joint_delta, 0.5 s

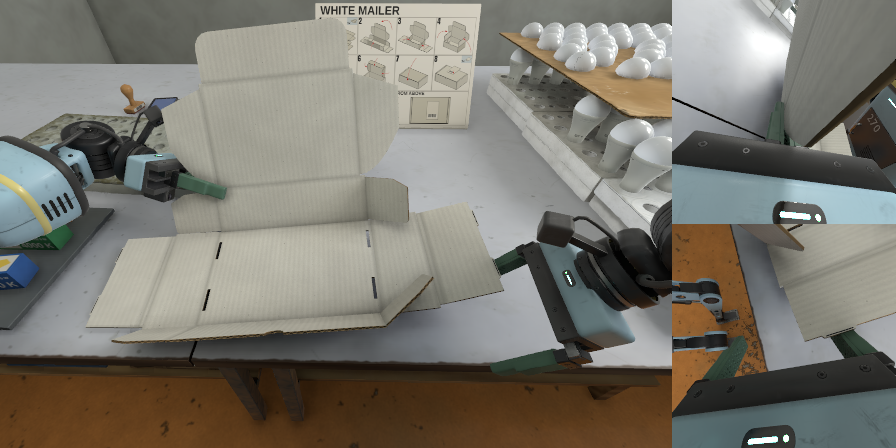R joints 143 61 -112 124 -72 49 -40, 460 -169 793, 7 55 -83, 100 2 9, 110. L joints 107 46 -69 59 -31 83 -60, 623 243 838, -7 -96 -27, -88 -7 48, 3. Torso joints 246. Base. Head 6 44. Camera 244 8 1149, 72 8 -69, 10 -99 0

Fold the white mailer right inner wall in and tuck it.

R538441490650132417942501 L505498484512469480510497 B500500500
